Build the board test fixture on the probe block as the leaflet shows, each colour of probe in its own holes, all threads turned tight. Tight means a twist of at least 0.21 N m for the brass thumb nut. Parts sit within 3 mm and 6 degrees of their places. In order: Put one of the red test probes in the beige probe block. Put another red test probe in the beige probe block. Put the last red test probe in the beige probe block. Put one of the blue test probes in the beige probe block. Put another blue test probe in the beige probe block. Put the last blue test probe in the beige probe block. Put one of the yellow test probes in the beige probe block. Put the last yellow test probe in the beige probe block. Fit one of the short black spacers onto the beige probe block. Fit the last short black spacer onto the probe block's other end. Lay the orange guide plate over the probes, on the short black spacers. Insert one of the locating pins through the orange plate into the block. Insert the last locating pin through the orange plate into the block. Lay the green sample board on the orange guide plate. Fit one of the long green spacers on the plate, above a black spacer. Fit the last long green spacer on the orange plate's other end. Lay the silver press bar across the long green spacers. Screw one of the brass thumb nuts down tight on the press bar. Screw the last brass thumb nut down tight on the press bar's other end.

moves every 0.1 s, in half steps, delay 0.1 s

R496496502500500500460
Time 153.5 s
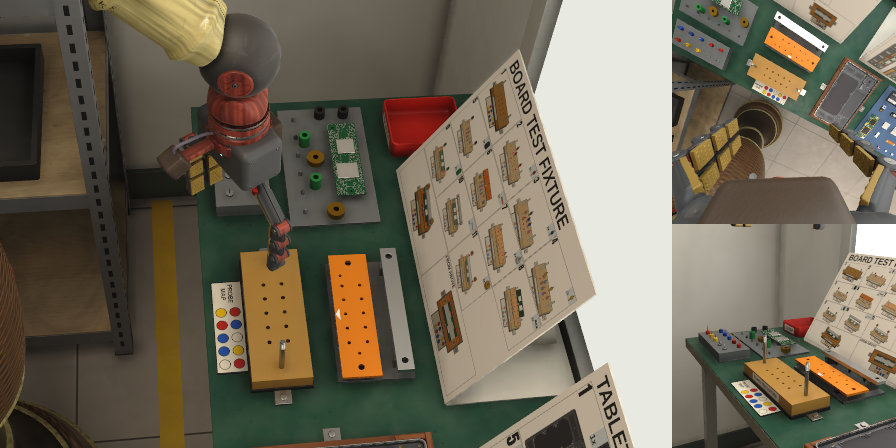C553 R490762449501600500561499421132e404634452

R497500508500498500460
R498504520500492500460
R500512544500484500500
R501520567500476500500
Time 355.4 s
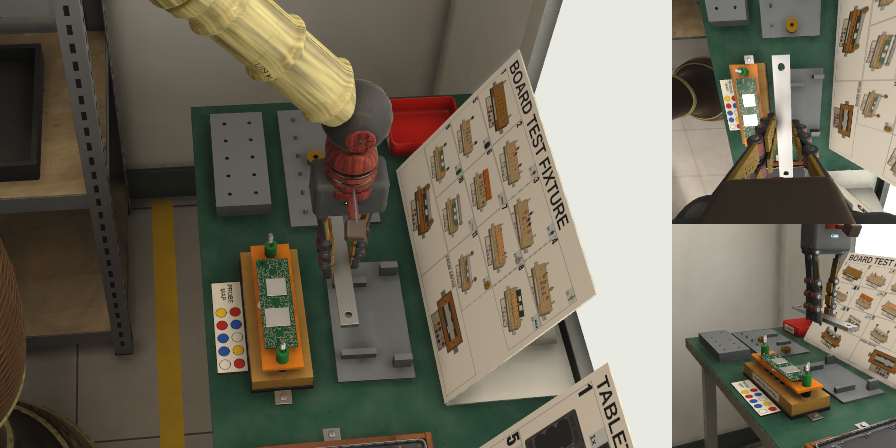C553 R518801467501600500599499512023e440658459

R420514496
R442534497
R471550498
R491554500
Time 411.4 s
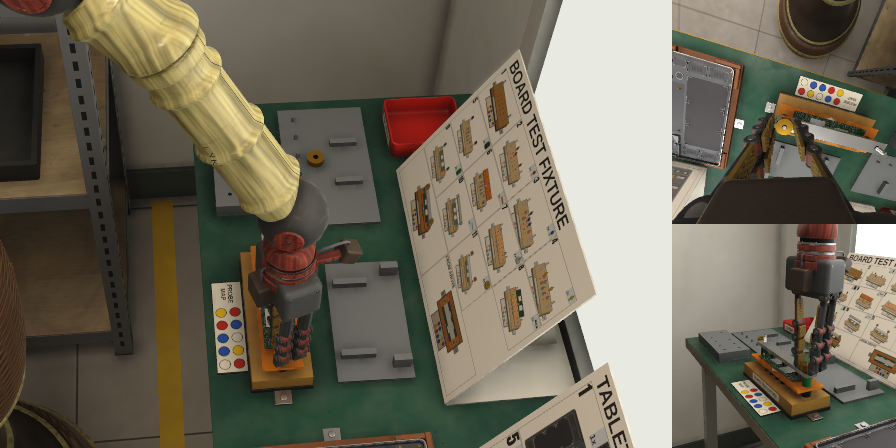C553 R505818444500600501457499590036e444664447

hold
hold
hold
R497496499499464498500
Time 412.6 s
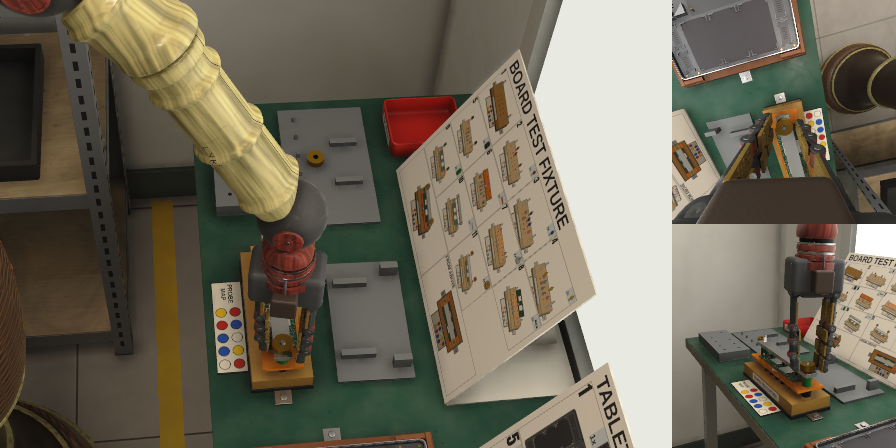C553 R505818444500600500400500492036e444664447

R498496501500482500500
hold
hold
R497482499
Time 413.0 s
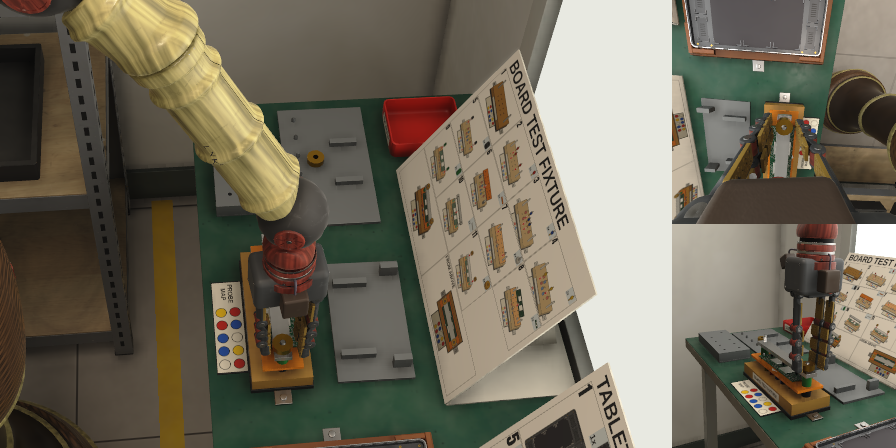C553 R505818444500600500403500477036e444664447

R496464502
R498438505500494500500
R497418514500484500500
R504414540500474500500
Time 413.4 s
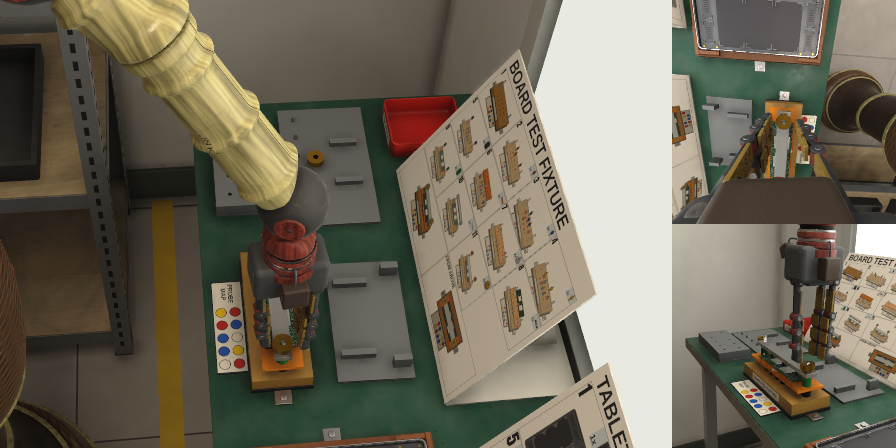C553 R505809445500600500404500474036e438657449

R506428567500466500500
R510448587500462500500
R510466598501462502500
R510480603501462502500
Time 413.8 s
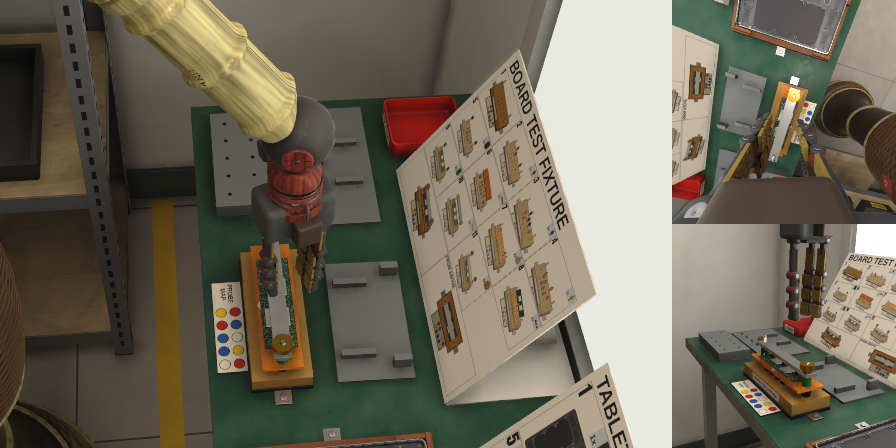C553 R507795460501600500413500450036e433652457

R512488602503462501500
R510494603502462499500
R508502603502464499500
R509508605502464499500
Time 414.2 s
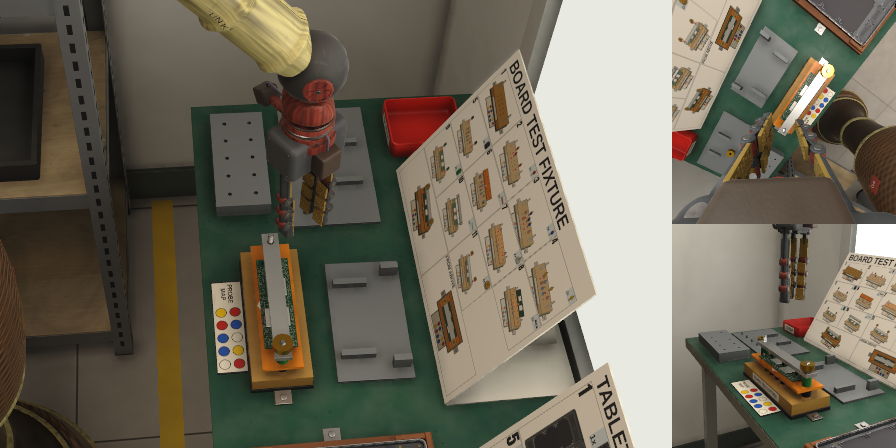C553 R510793483500600499431500427036e435653468

R510512603502462499500
R512516602502462499500
R511522600502462499500
R510528598503462501500
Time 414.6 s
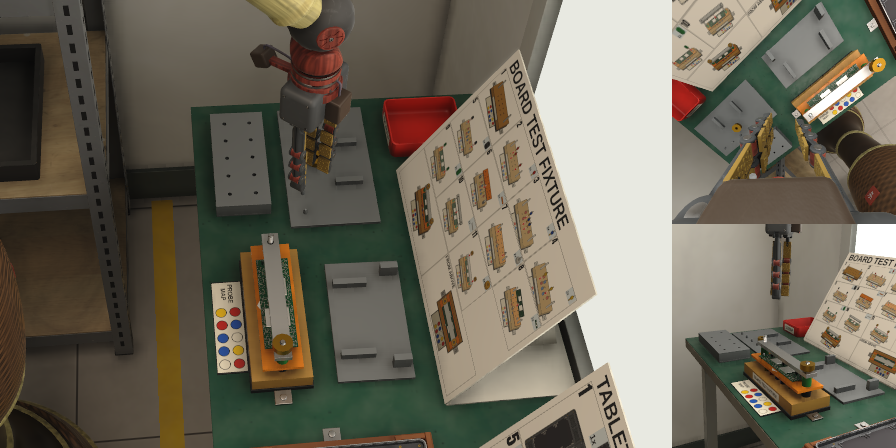C553 R512797506500600499455500411036e439659479

R509534596503462501500
R510540594502462499500
R509548590502464499500
R507558582504464498500
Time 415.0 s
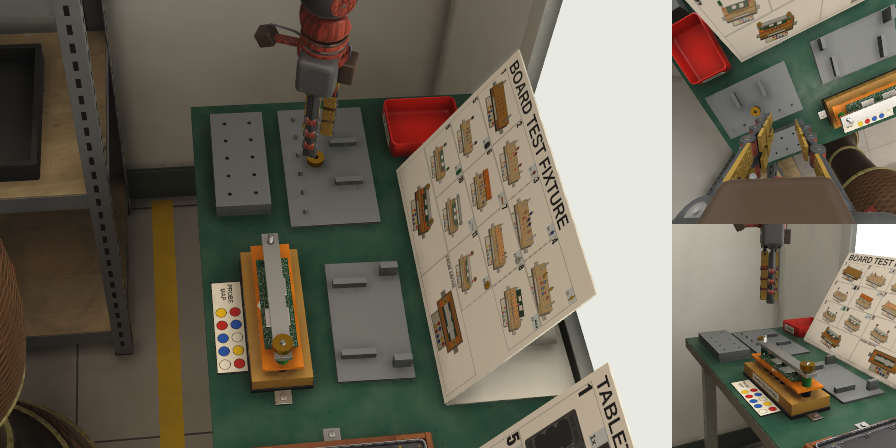C553 R515805527499600499482499402036e444670492

R506566569504464498500
R506566548502468499500
R503560527502476499500
R500542511503486497500
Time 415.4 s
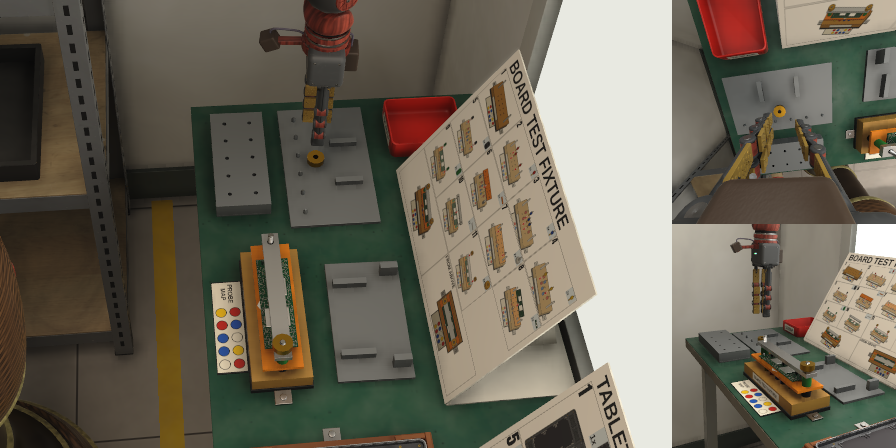C553 R516820541499600499507499400036e449682500

R500526500503492497500
R498510496
hold
hold
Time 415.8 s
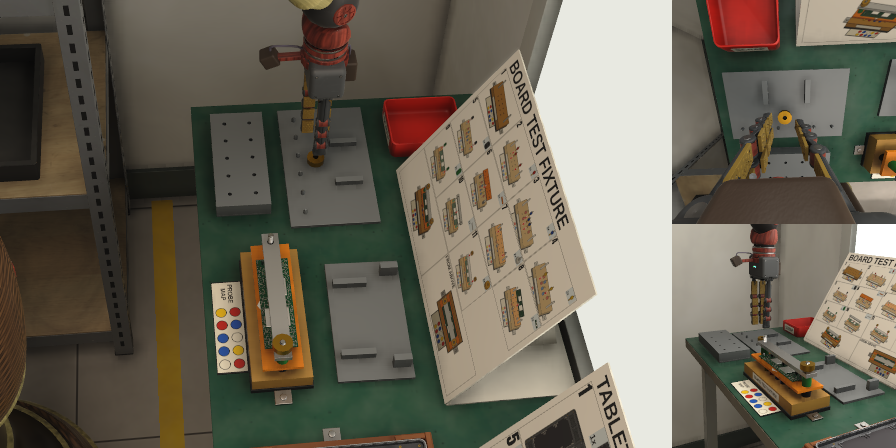C553 R516825542500600500513500401036e450684501

hold
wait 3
R500498496
hold
R499496498
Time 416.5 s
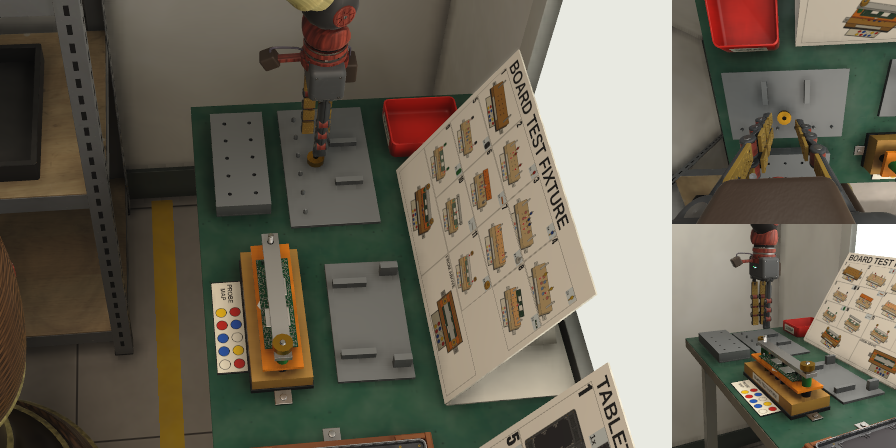C553 R516826541500600500513500401036e450684501

hold
hold
hold
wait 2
R498510496
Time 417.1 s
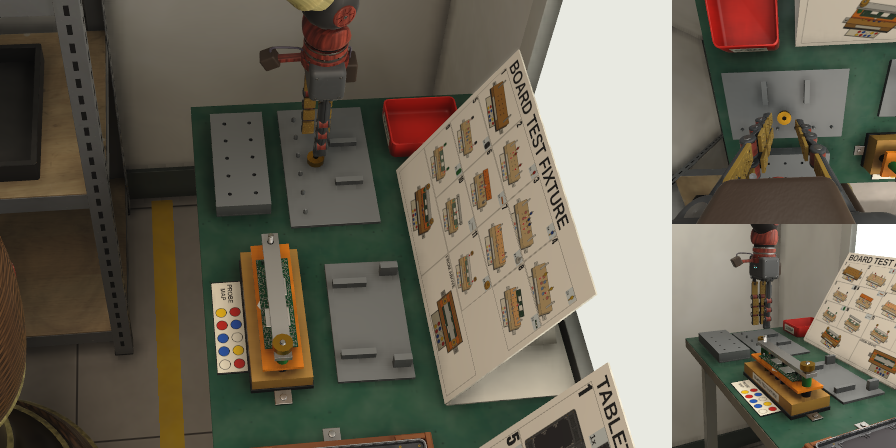C553 R516825542500600500513500401036e450684501

R497522497
R497532497
R500532500500500500500
R499528498
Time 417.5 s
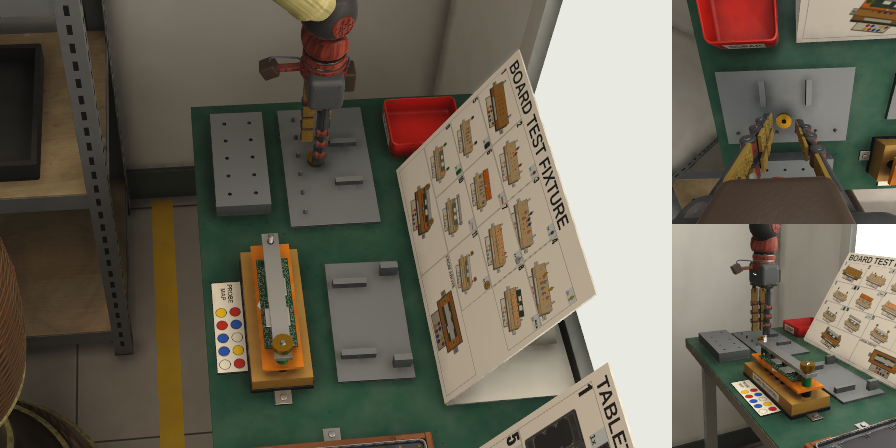C553 R516832541500600500513500401036e452689502

R499518498
R497508497
hold
hold
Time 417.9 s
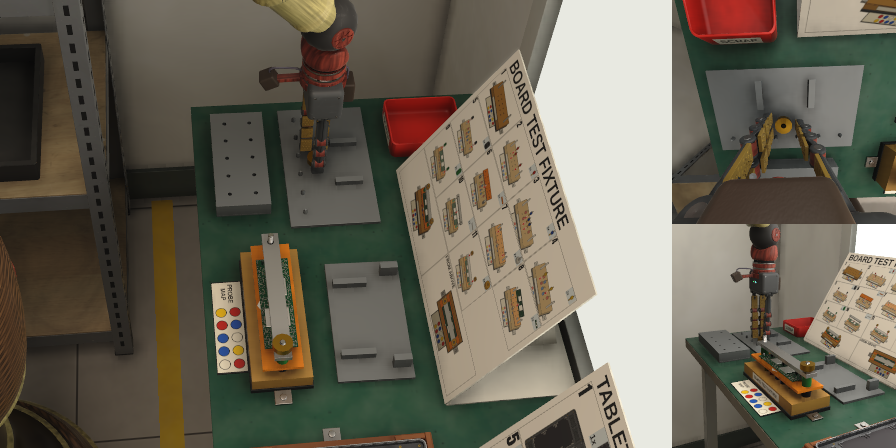C553 R516835541500600500513500401036e453691502

R500496500500500500464
hold
hold
hold
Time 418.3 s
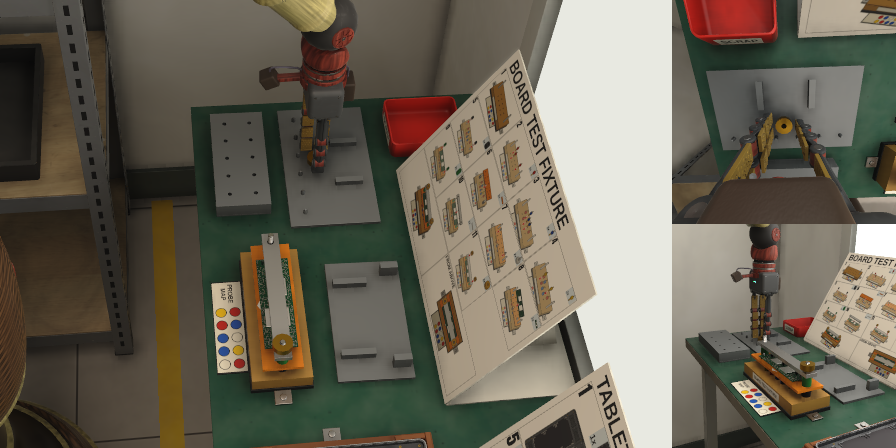C553 R516835541500600500513500401033e453691502

hold
hold
hold
hold
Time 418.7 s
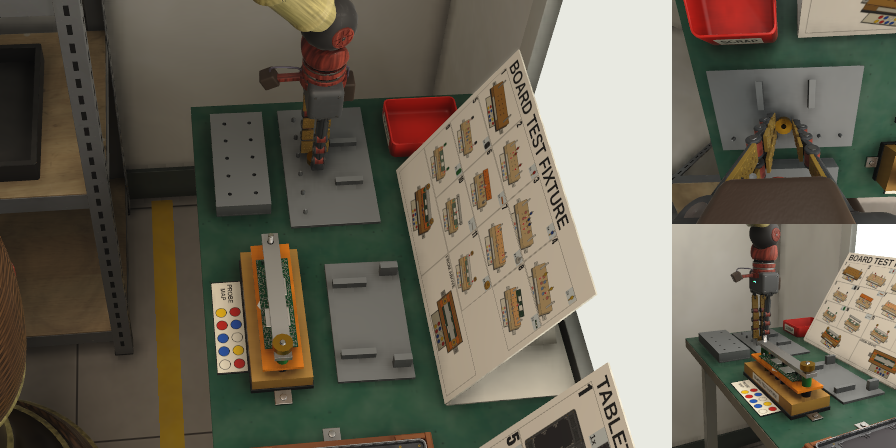C553 R516835541500600500513500401025e453691502

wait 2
R499482498
R499466498
R499452498502498499500
R497444497500494500500
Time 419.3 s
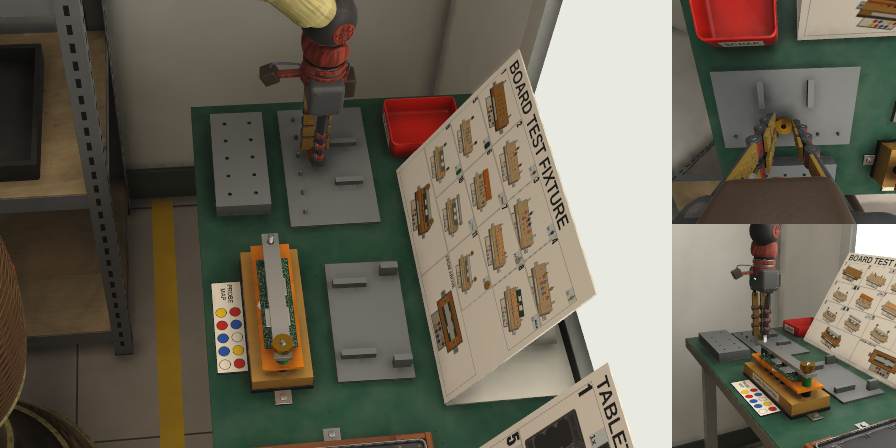C553 R516831541500600500513500401025e451687501

R498442495500484500500
R497444493500472500500
R495446485499466503500
R493444479499464503500
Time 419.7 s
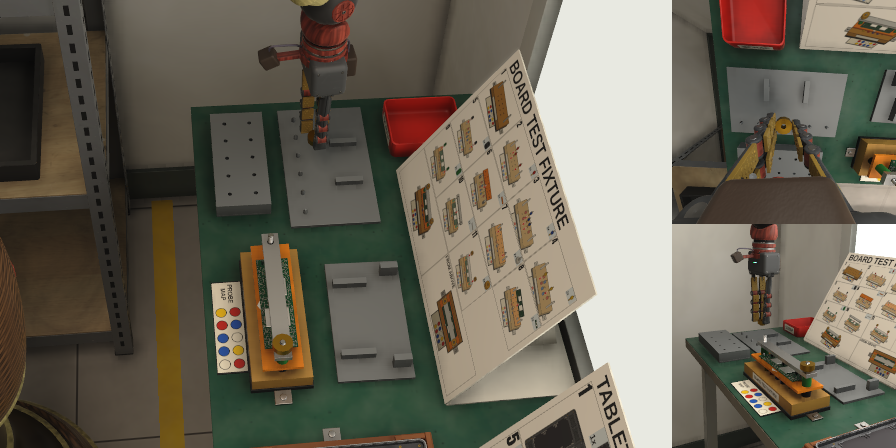C553 R516819540501600500528500404025e448679498

R491446474500464500500
R488448468500464500500
R486452463500464500500
R486456458499464503500
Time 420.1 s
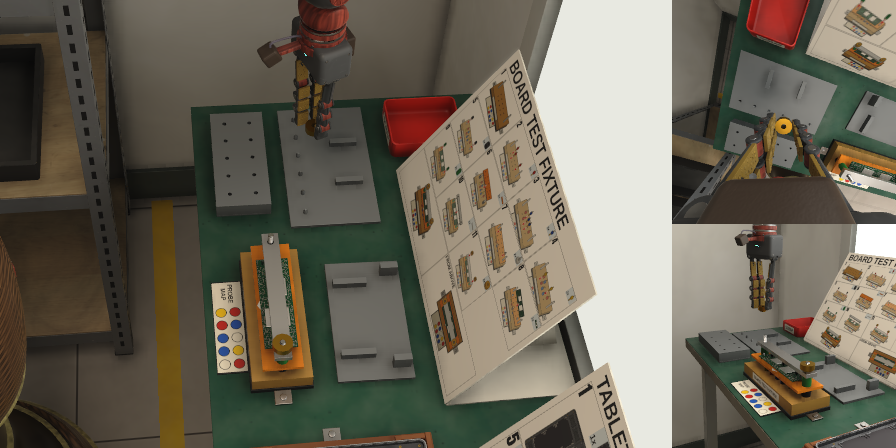C553 R514808534501600500554500416025e443669493

R487460455499462503500
R487464455500462500500
R485468452500464500500
R482470449500464500500
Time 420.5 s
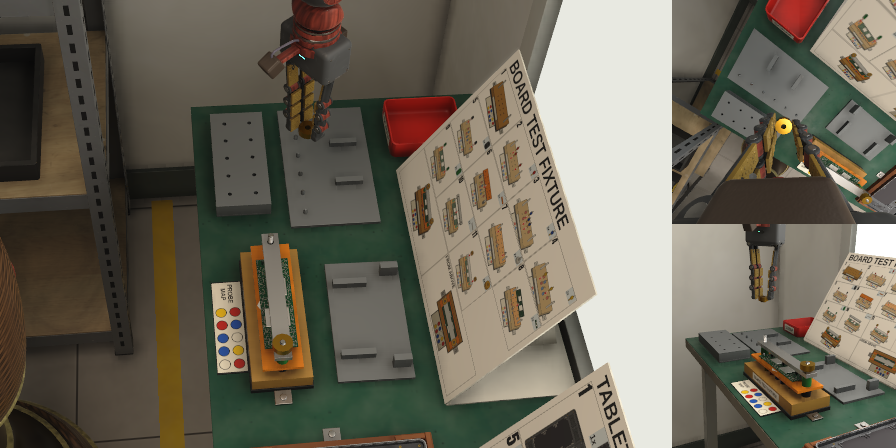C553 R511801524500600501575500434025e439662486

R481472447500464500500
R483476446498464501500
R483482446498464501500
R482488444498464501500
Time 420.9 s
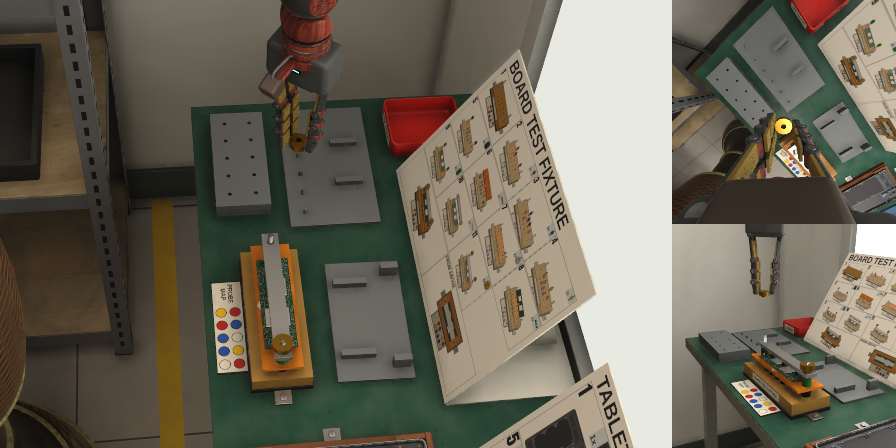C553 R508795513500600501591500458025e435656480

R480492445500462500500
R480496445500462500500
R480502445500464500500
R480510445498464501500
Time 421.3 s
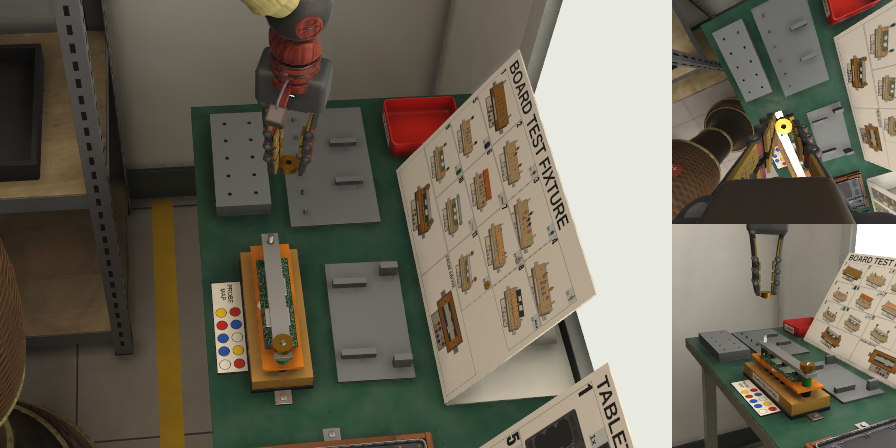C553 R504795501500600501599500485025e432653473

R483520451498464501500
R485530456500464500500
R487540464500464500500
R489544474500466500500
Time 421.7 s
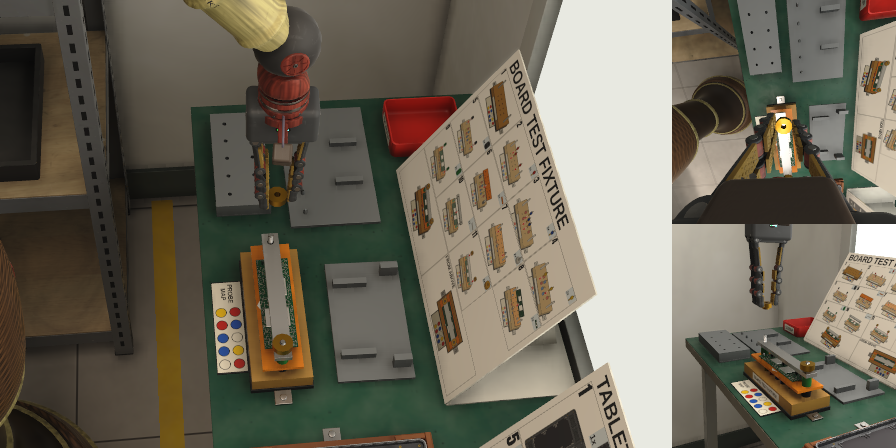C553 R501801490500600501599500513025e434655470

R494540485499470498500
R495532493499476498500
R495522498500486500500
R497514499500494500500
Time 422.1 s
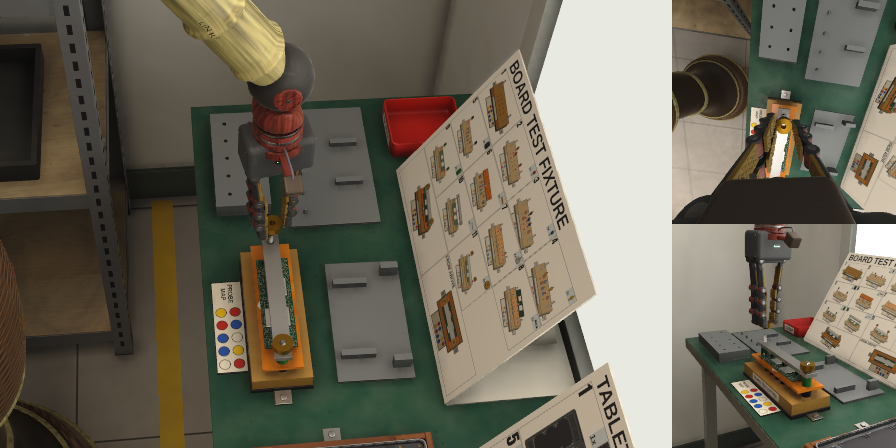C553 R500810487500600500594500533025e438659470

R497506499
hold
hold
hold
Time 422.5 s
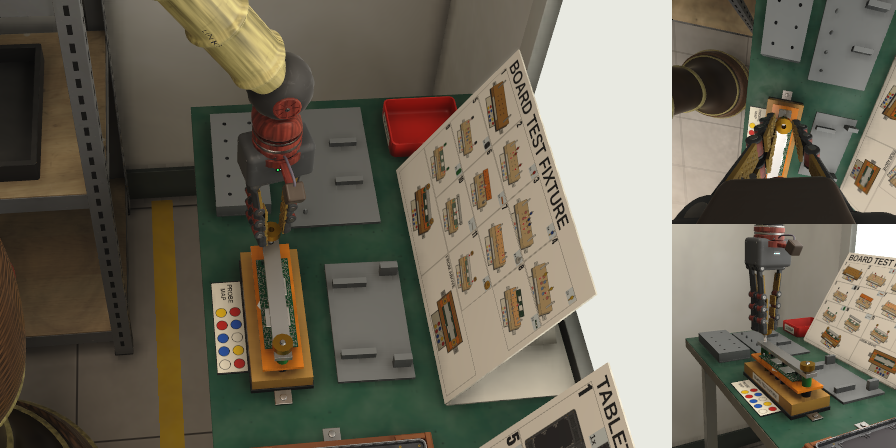C553 R500812487500600500594500535025e438660470

R498496501
hold
R499496503
hold
hold
